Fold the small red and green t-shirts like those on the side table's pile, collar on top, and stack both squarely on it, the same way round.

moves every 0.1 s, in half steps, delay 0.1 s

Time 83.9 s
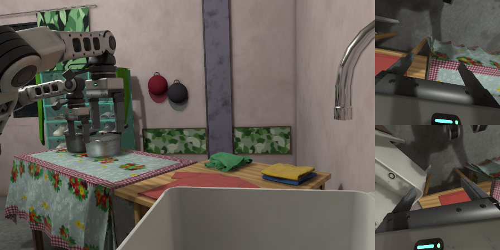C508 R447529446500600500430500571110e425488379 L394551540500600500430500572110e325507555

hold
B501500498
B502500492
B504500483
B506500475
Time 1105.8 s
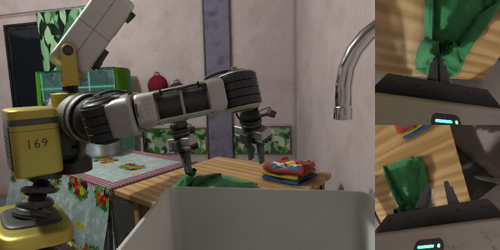C508 R555567500517593533564514425033e527507413 L499582521515599496572487432002e434518567

L521522475502488501500e532504472
L518524480503490502500
L516524484503490502500
L512526486502490501500
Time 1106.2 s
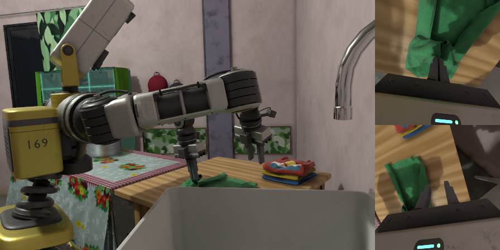C508 R555567500517593533564514425033e527507413 L504586516513599499578489438002e441519561

L509526489501492503500
L506522494501492503500
L505520496502492501500
L504520498502494501500
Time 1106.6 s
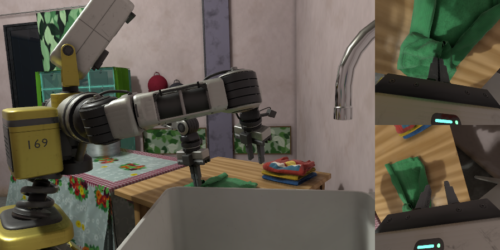C508 R555567500517593533564514425033e527507413 L506592513512599501582491443002e445522558

L501518498502494501500
L500510500
hold
hold
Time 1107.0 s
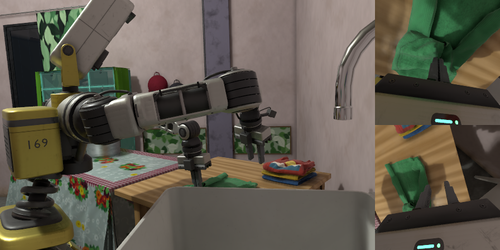C508 R555567500517593533564514425033e527507413 L506595513511599503584492446002e446524556

L505496496
L507494492
L510494490
L509494492
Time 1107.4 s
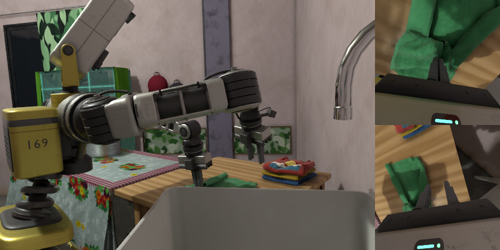C508 R555567500517593533564514425033e527507413 L508594512511599503584492446002e447524555

L508496491
L508498491
L508500491498500499500
L508500493497500498500
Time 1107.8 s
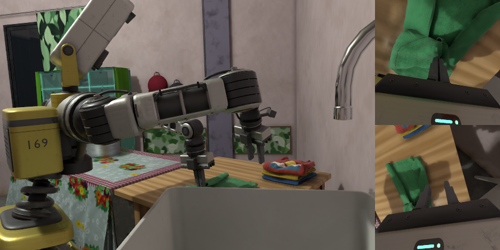C508 R555567500517593533564514425033e527507413 L509594510511599503584492446002e448524553

L508500493498500496500
L507502492
L507504492499500497500
L506506494498498496500
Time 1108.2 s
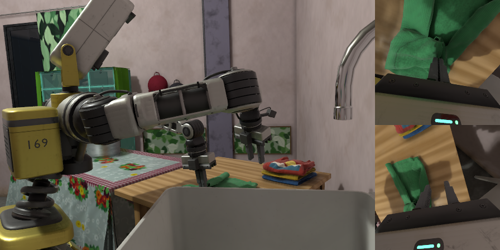C508 R555567500517593533564514425033e527507413 L511594508513599501584489446002e449524553

L504504498
hold
hold
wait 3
L500500500500500500510
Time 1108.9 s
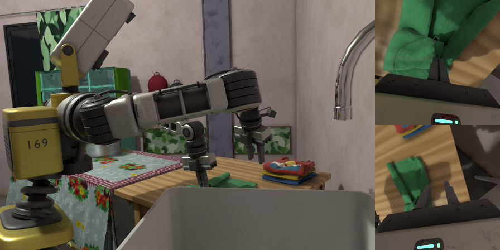C508 R555567500517593533564514425033e527507413 L511595508515599500584488447002e449525553

L500502500500500500508
hold
hold
L501500498500500500509
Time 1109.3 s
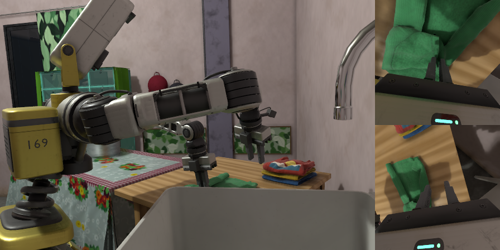C508 R555567500517593533564514425033e527507413 L511595508515599500584488447010e449525553

hold
hold
hold
L501500498
L502500497
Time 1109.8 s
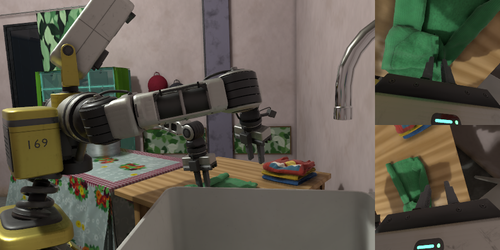C508 R555567500517593533564514425033e527507413 L512595508515599500584488447019e449525552

L503498495
L506496494
L505490496
L502480501
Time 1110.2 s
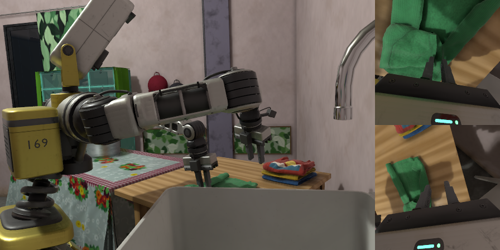C508 R555567500517593533564514425033e527507413 L512594506514599500584488447019e450525551

L500470504500500500503
L500458507e496472507
L500454507e496470507
L499462509e496478507
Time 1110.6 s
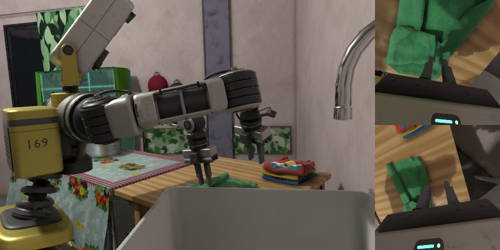C508 R555567500517593533564515425033e527507413 L513587508515599500584488447022e449522552

L500474512502502501500e494484506
L502486513506504497500
L504494516510506494505
L506498522512508495500
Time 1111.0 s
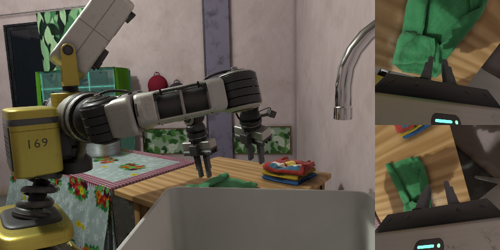C508 R555567500517593533564514425033e527507413 L513582510516599503583488445022e449518553

L509498528512508495500
L513498533512508495500
L514498536512508495504
L516498540513508494500
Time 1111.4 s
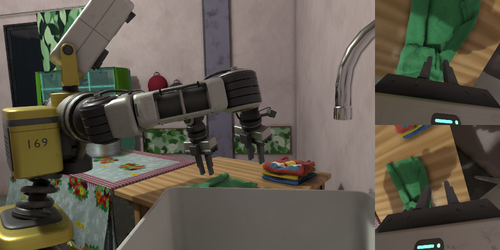C508 R555567500517593533564514425033e527507413 L515581516520597510579490439031e448516554

L520498546511508493500
L521500551510508494500
L524500555512508495505
L527500557512508495500
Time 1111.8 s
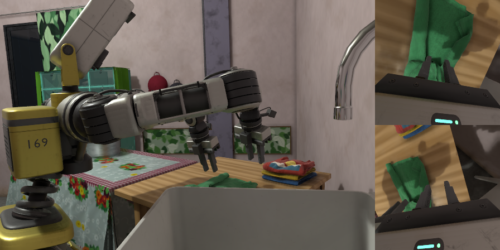C508 R555567500517593533564514425033e527507413 L519581527525595517574492434036e446515556

L529498563512508495500
L528500567513508494500e494496506
L532500569513508494504e495498504
L534498573513508494500e499502502
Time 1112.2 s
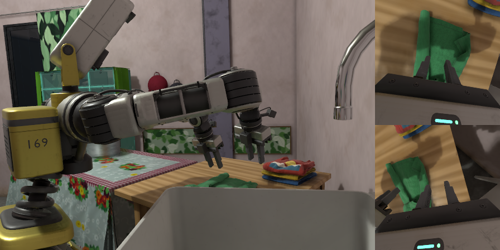C508 R555567500517593533564514425033e527507413 L526581540530592524570496428040e445515557

L535500576510508494500
L536500578510508494500
L532500569510506494500
L517498538
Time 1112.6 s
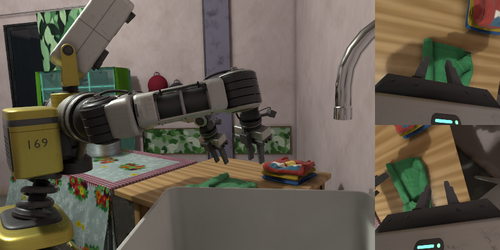C508 R555567500517593533564514425033e527507413 L534581557535589530565499424040e445517557

L504498509503500499503
hold
hold
hold
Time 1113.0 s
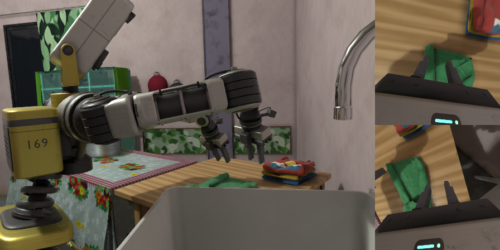C508 R555567500517593533564514425033e527507413 L535581560536588531565500424043e446518557

hold
L503512506500498500497
L507524516500496500495
L509528517500496500500
L507524516498496499500
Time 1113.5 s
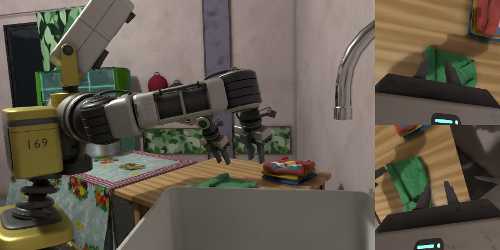C508 R555567500517593533564514425033e527507413 L536584562536588532566500425038e447520556

L505524515500494500500
L506524513500494500495
L506524510500494500500
L503520511500494500500
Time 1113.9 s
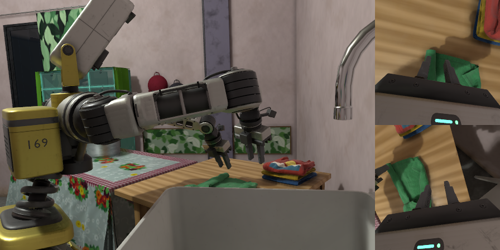C508 R555567500517593533564514425033e527507413 L537589565534588533569500428033e448524553

L503518506500496500500
L502518504500496500500
L502518504
L501518503501498498497
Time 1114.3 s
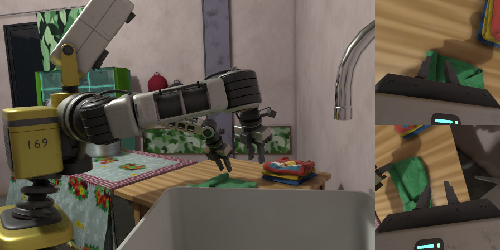C508 R555567500517593533564514425033e527507413 L538593566533588534572500430033e450527551

L502516501501500498497
L502514501500500500500
L502514501
L500514500
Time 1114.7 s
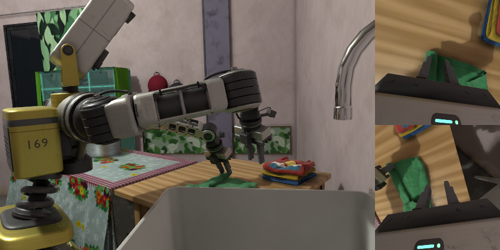C508 R555567500517593533564514425033e527507413 L538597566533588534572500431030e450529550

L500514500
L500512500
L500510500
L500508500
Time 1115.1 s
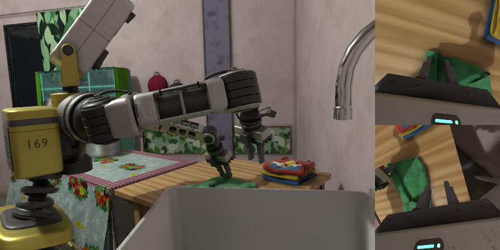C508 R555567500517593533564514425033e527507413 L538600567533588534572500431030e451531549

L500506500
hold
hold
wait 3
L503500499500500500496
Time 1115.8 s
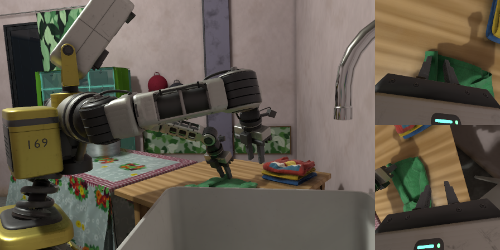C508 R555567500517593533564514425033e527507413 L538601567533588534572500431030e451532548

hold
hold
L500500500
L500500500500500500494
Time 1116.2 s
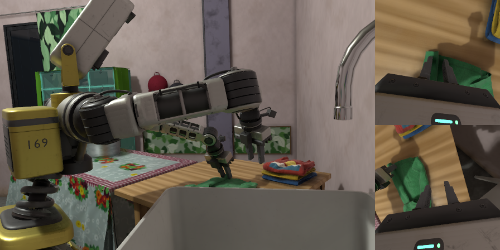C508 R555567500517593533564514425033e527507413 L539601566533588534572500431026e451532548

L501500498
L501500498500500500494
L501500498
L501500498500500500493
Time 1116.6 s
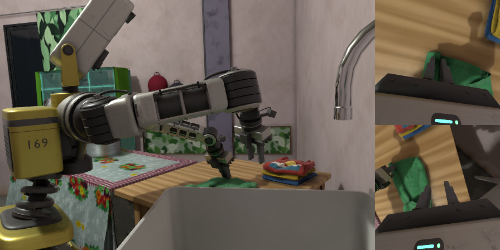C508 R555567500517593533564514425033e527507413 L539601566533588534572500431014e451532548

L501500498500500500493
L500500500500500500495
hold
hold
hold
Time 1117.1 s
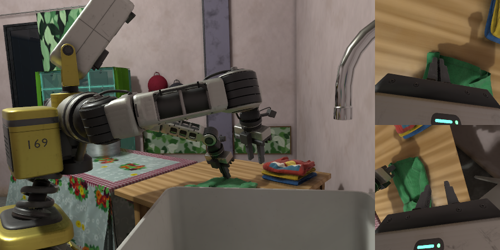C508 R555567500517593533564514425033e527507413 L539601566533588534572500431003e451532548

hold
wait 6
L503498499
L503496499
L502492497
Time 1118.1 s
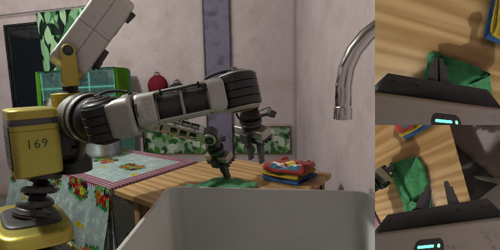C508 R555567500517593533564514425033e527507413 L539600566533588534572500431002e452532547

L503488495
L506484494
L508484493
L505488496
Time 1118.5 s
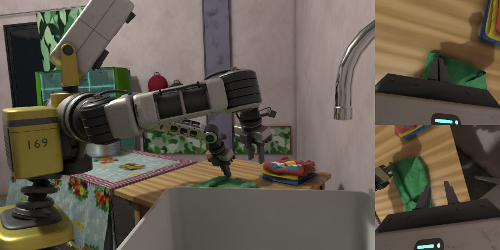C508 R555567500517593533564514425033e527507413 L540598565533588534572500431002e452531547

hold
hold
hold
L505500496
L509500489
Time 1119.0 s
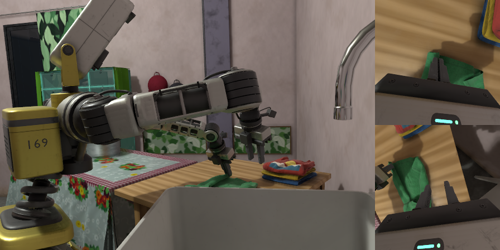C508 R555567500517593533564514425033e527507413 L540597564533588534572500431002e452530547

L511500485
L509498489
L509498489
L509500489
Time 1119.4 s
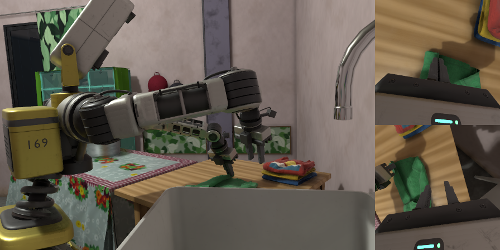C508 R555567500517593533564514425033e527507413 L542596562533588534572500431002e454531544

L509500489
L509500489
L508500491498502499500
L508502491498504496500
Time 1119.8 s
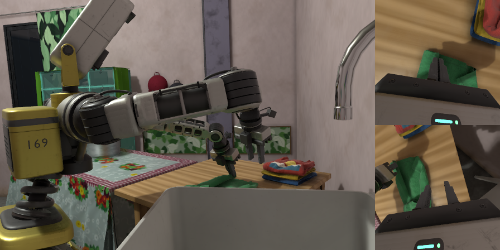C508 R555567500517593533564514425033e527507413 L544596559533588534572500431002e456531540

L508506491496504495500
L508508491494504494500
L507508492494506494500
L506510494496506495500e497498505
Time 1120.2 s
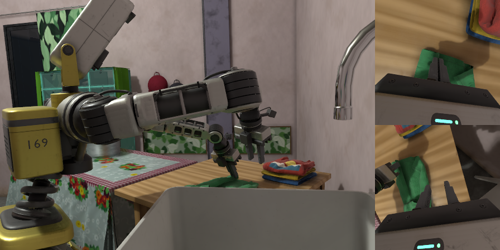C508 R555567500517593533564514425033e527507413 L546598557538588529569494428002e455532541

L507510492496504495500
L507508492496504495500
L502508497
L500504500498502499500
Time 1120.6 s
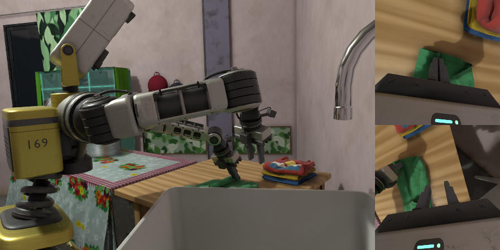C508 R555567500517593533564514425033e527507413 L547600556541587526567490426002e455532541

hold
hold
L500500500500500500510
L500500500500500500507
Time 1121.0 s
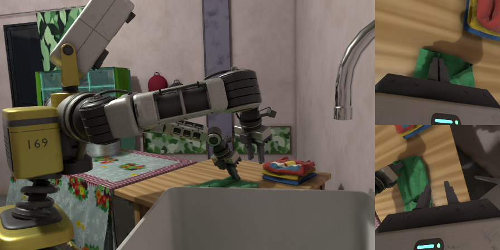C508 R555567500517593533564514425033e527507413 L547600556541587525566490426002e455533542

hold
hold
L501502498500500500509
hold
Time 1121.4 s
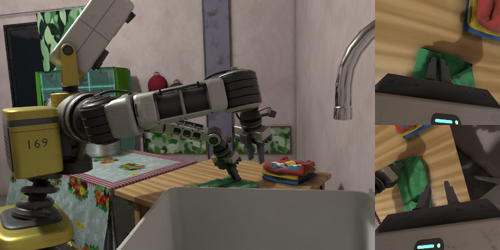C508 R555567500517593533564514425033e527507413 L547600556541587525566490426013e455533542

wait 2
L500498500
L503494499
L504488498
L502484497
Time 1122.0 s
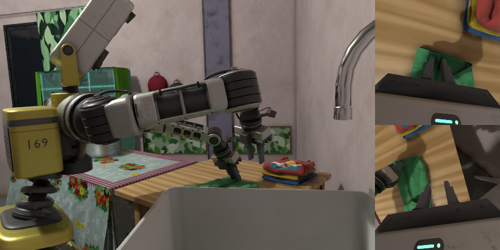C508 R555567500517593533564514425033e527507413 L547600556541587525567490426017e455533541

L498480499
L496474502
L493468505500500500503
L486462508
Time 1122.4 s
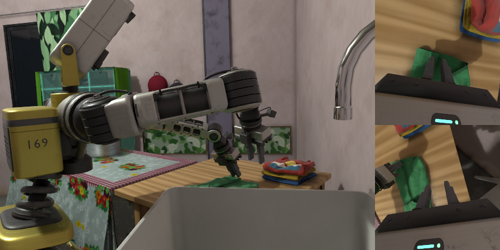C508 R555567500517593533564514425033e527507413 L547594555541587525566490426017e454529544

R499500502501496498500 L482462511
R498502503502488497500 L481464512
R500504504500482496500 L481470510497502501503
R499506509500482496500 L480476511496504500500
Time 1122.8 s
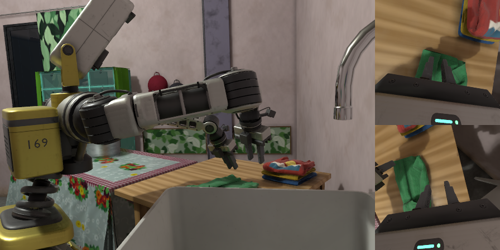C508 R555567500517592534567514427033e527507413 L544587557542587525566490426020e451525550

R496508514501482494500 L477480512494506499500
R496510519501482494500 L474480513494508499500
R495512520501482494500 L472480512494508499503
R495516525503482495500 L471480514494508499500
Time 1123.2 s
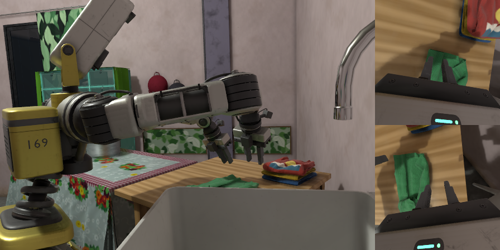C508 R555569504516592537578511439033e528509415 L538582560544588520563486423026e443521560

R496518528503482495500 L469480514493508500500
R495518529501482494500 L466482515493506500500e462484534
R493518533501482494500 L462484513494506499500
R493522535501482494500 L460484514494508499500
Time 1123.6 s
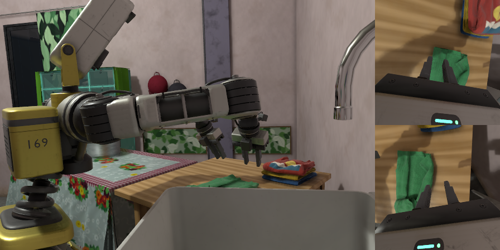C508 R554573509515590540586509449033e528511418 L532578563545588514559482421026e437519565

R493524540503482495500 L459486515493508500504
R492524542503482495500 L458486517493506500500
R491526543500482496500 L453488517494506499503
R491526543500482496500 L452490519494508499500
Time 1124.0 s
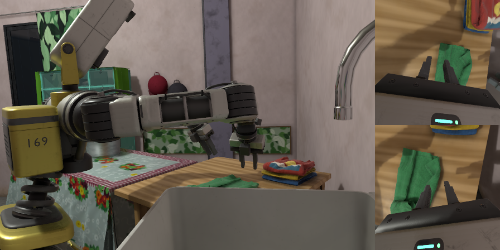C508 R552578517513589543592506461033e528515425 L523575566546589507555478419030e427517572

R492528546501482494497 L451492518494508499500
R493528549503482495500 L449494517493508500500
R490530550503482495500 L445494519493508500500
R490530550501482494500 L444496521493506500503
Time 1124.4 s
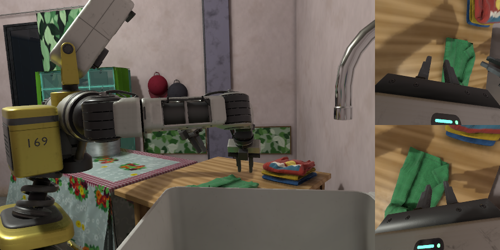C508 R550584528510589545597503475030e526520435 L512573570547588500549474417031e415518578

R491524539501486494500 L457498514494506499500
R496510519 L480500507
R501502503
hold
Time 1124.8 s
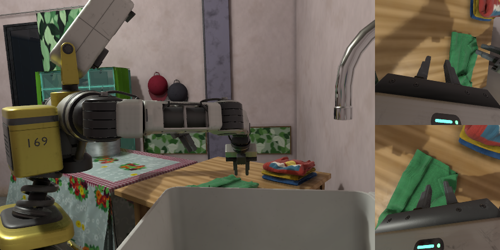C508 R549588535508588547599499484030e524524442 L503572573547588495546470416034e406519581

hold
R502508501
R502516504
R502520504 L500500500
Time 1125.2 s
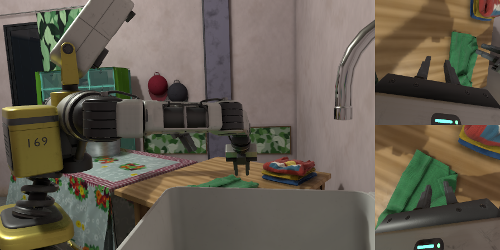C508 R549589535508588547599499484030e524524442 L504572573547588495546470416034e406519580

R502518504
R501518503
R501520503
R502520504
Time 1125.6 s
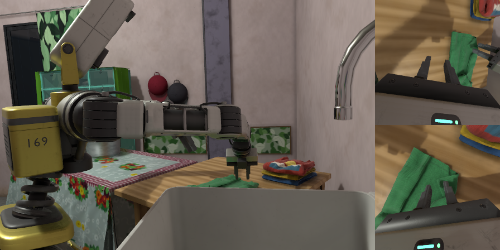C508 R550593536508588547599499484030e523527444 L504572573547588495546470416034e406519580

R502518504
R501518503
R501520503
R502520504
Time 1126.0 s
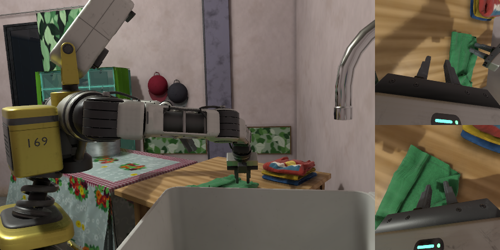C508 R550597537508588547599499484030e522530446 L504572573547588495546470416034e406519580

R502518504
R502510501
hold
hold
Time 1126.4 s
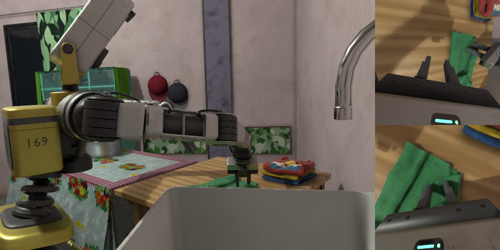C508 R550601537508588547599499484030e521532447 L504572573547588495546470416034e406519580

R500502500
R500504500500500500495
R497504501
hold
hold
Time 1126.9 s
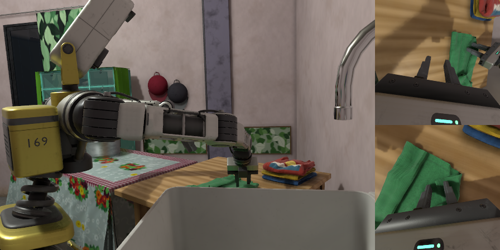C508 R550601537508588547599499484030e521532447 L504572573547588495546470416034e406519580

hold
hold
hold
hold
R500500500500500500495
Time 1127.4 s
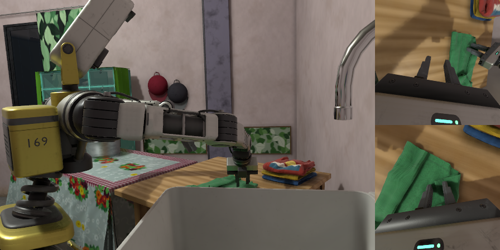C508 R550601537508588547599499484025e521532447 L504572573547588495546470416034e406519580

hold
R498500499500500500497
hold
R500502500500500500497
